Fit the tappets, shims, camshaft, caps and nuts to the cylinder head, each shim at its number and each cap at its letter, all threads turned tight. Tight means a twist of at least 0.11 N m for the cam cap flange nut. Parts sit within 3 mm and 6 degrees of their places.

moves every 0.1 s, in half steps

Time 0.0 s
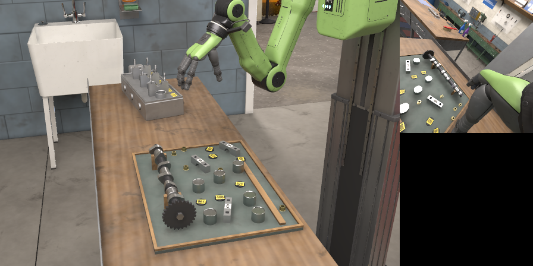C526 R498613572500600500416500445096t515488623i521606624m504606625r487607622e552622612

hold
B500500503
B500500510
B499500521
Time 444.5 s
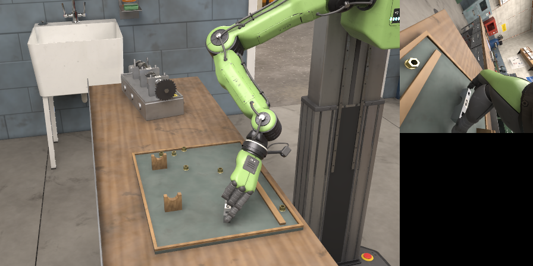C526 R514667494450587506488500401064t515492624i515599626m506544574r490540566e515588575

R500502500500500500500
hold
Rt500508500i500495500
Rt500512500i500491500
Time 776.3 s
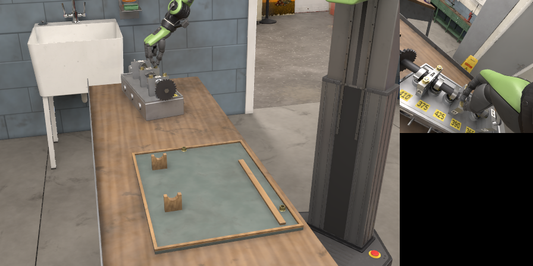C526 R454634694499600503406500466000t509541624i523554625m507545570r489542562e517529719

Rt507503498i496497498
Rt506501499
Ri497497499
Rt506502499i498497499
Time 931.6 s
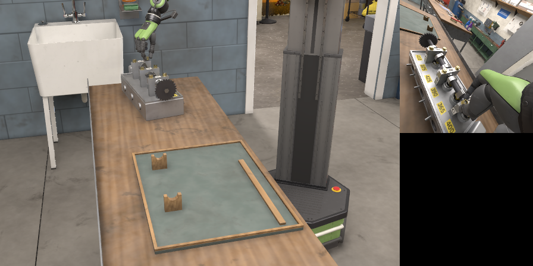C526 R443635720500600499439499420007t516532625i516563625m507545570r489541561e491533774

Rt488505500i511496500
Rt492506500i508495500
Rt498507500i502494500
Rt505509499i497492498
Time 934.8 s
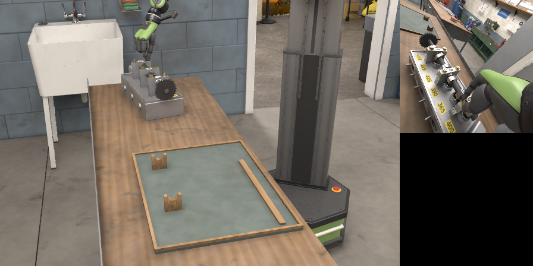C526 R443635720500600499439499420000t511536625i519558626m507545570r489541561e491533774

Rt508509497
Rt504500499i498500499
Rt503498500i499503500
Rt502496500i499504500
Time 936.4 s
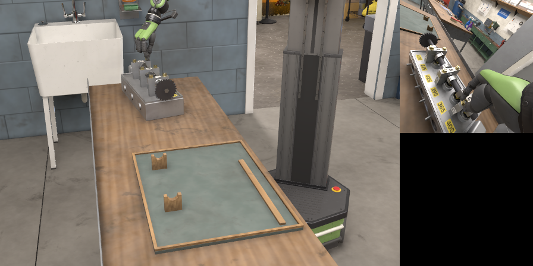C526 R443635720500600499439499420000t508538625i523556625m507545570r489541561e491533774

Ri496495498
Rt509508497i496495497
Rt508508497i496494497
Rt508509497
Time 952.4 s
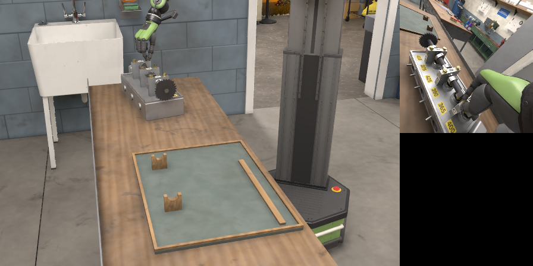C526 R443635719500600499439500421000t516537625i517559625m507545570r489541561e491533773

Rt502499500i499501500
Rt500495500i499504500
Rt499494500i499505500
Rt496496500i502503500
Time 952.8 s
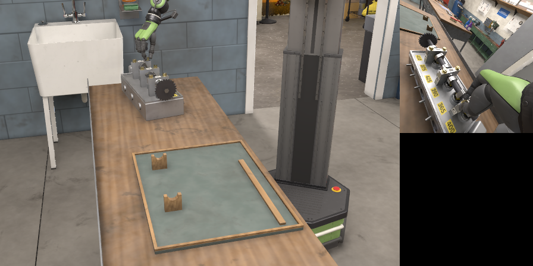C526 R443635720500600499439500421005t517534625i515562625m507545570r489541561e491533774

Rt491499500i507500500
Rt488503500i511497500
Rt489505500i510495500
Rt496507499i505494499
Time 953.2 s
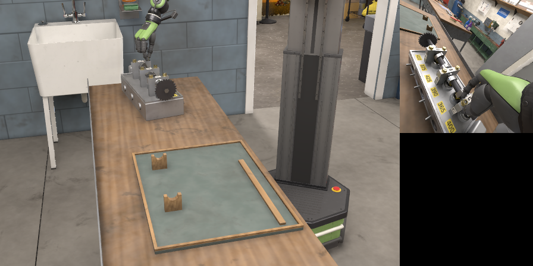C526 R443635720500600499439500421005t507533625i524562626m507545570r489541561e491533774

Rt503509499i499492498
Rt507510499i495491498
Rt508506500
Ri497495499
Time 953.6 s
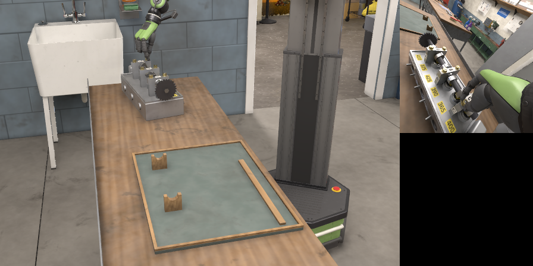C526 R443635720500600499439500421000t507540625i524555625m507545570r489541561e491533774

Rt508505499
Rt508506498i497495498
R500500500t508506498i496496498
Rt508507497i495495497
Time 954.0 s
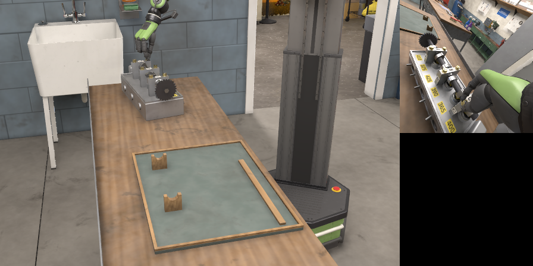C526 R443635720500600499439500421000t510538625i522556625m507545570r489541561e491533774

Rt508508497
Rt507508497i497493497
hold
Rt502499500i498501500
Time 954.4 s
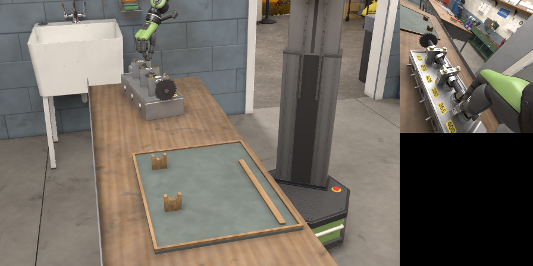C526 R443635719500600499439500421000t516537625i517558625m507545570r489541561e491533774

Rt501496500i499503500
Rt500494500i499505500
Rt498495500i501504500
Rt493498500i505502500
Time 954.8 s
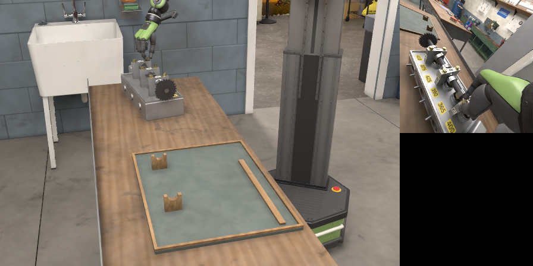C526 R443635720500600499439500421007t517533625i516563625m507545570r489541561e491533774

Rt489502500i510498500
Rt488505500i510495500
Rt493506500i507494500
Rt500508499i501493499
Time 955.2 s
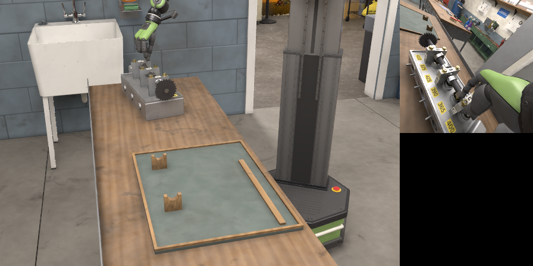C526 R443635720500600499439500421002t505536625i527560625m507545570r489541561e491533774

Rt505509499i496491498
Rt507509499i495491498
Rt507506500i496495499
Rt507505499
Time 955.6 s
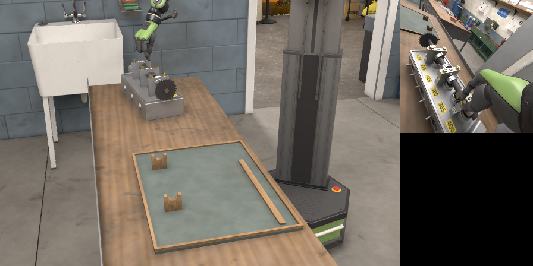C526 R443635720500600499439500421000t507539625i524555625m507545570r489541561e491533774

Rt508505499i497496498
Rt509506498i497495498
Ri496495497
Rt508507497i496494497
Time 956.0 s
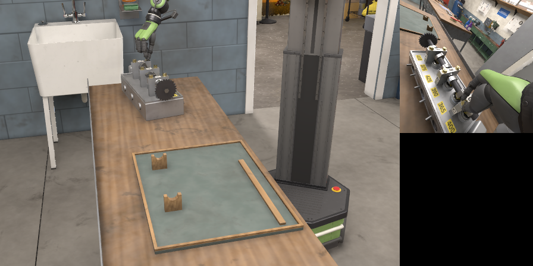C526 R443635720500600499439500421000t510537625i521557626m507545570r489541561e491533774

Rt507508497i496494497
Rt506508497
hold
Rt501498500i499502500
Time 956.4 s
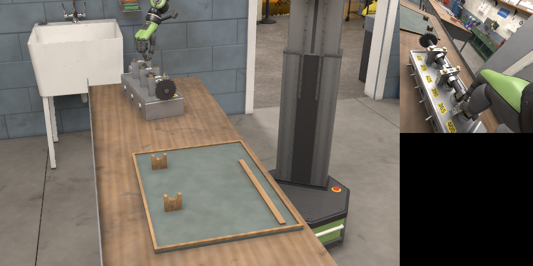C526 R443635719500600499439500421000t518538625i516559625m507545570r489541561e491533774

Rt500494500i499505500
Rt499494500
Rt495496500i503503500
Rt490500500i508499500
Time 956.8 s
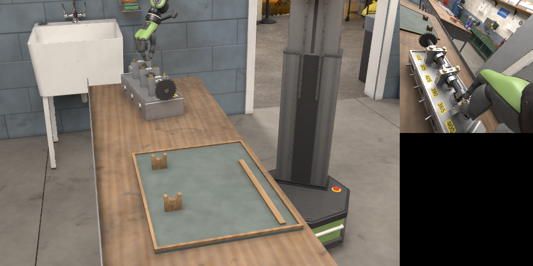C526 R443635720500600499439500421007t517532625i516564625m507545570r489541561e491533774

Rt488504500i511496500
Rt491506500i509494500
Rt497507500i503494500
Rt503508499i498492498
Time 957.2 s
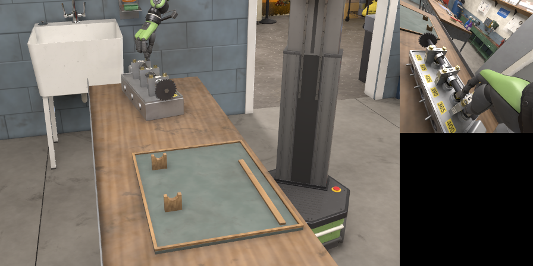C526 R443635720500600499439500421000t505537625i527559625m507545570r489541561e491533774

Rt507509499i495491498
Rt508506499i496494498
hold
Rt508505499
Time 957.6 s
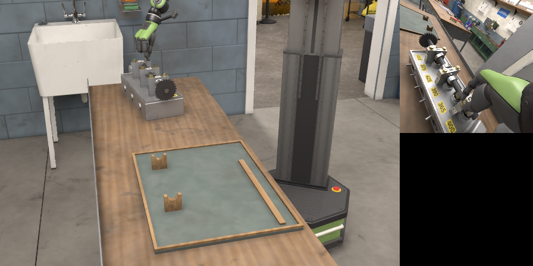C526 R443635720500600499439500421000t507539625i524556625m507545570r489541561e491533774

Ri497495498
Rt508506498i496495498
Rt508507498i496495498
Ri496494497
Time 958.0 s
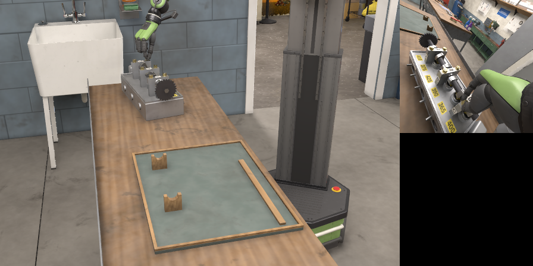C526 R443635720500600499439500421000t511537625i521557625m507545570r489541561e491533774

Rt506508497
Rt505508497
Rt502499499i499501500
Rt501496500i499504500
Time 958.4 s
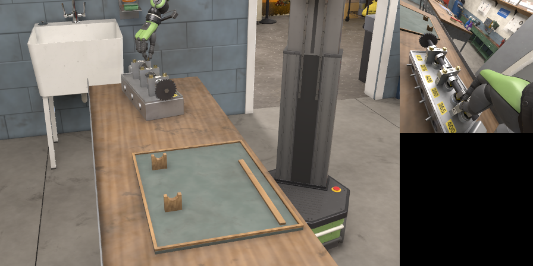C526 R443635719500600499439500421000t518537625i517559625m507545570r489541561e491533774

Rt500494500i499505500
Rt497496500i501503500
Rt492498500i506501500
Rt488503500i510497500
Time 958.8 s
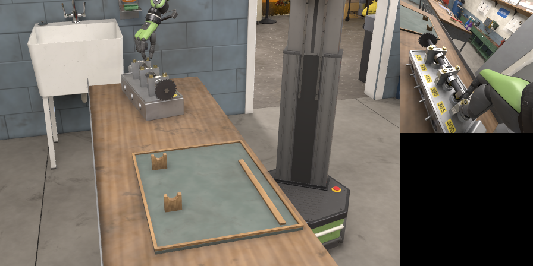C526 R443635720500600499439500421007t515532625i518564625m507545570r489541561e491533774

Rt488505500i510495500
Rt494507500i505494500
Rt502508499i500493499
Rt507509499i496491498
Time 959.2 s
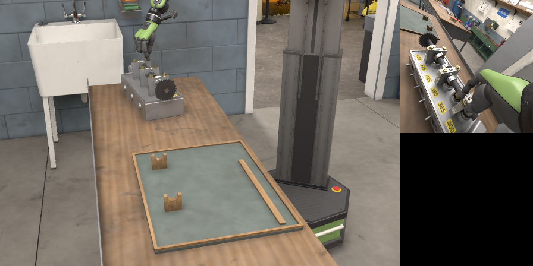C526 R443635720500600499439500421000t505539625i527557625m507545570r489541561e491533774

Rt508509499i496491498
Rt508505500i497495499
Rt508505499i497495498
Ri496496498
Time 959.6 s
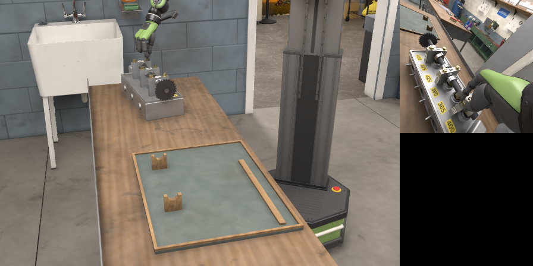C526 R443635720500600499439500421000t507539625i524555625m507545570r489541561e491533774

Rt508506498
Rt509507497i496495497
Ri496494497
Rt507508497
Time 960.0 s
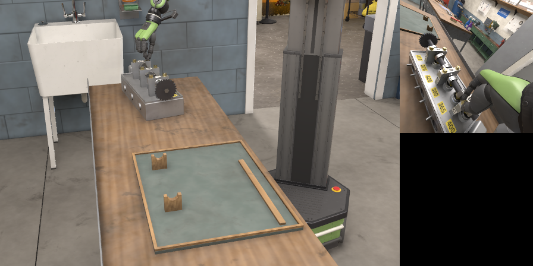C526 R443635720500600499439500421000t512537625i520558625m507545570r489541561e491533774

Rt506508498i498493498
Ri499492498
Rt501497500i498502500
Rt500494500i499505500
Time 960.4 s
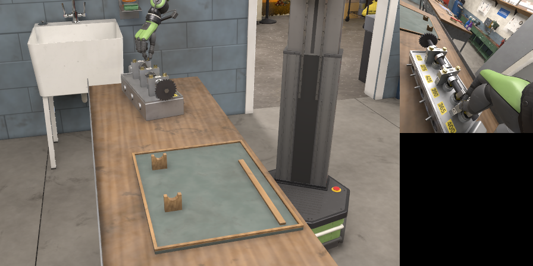C526 R443635719500600499439500421000t518538625i516560626m507545570r489541561e491533774

Rt498494500
Rt494496500i504502500
Rt490501500i509499500
Rt488504500i511496500
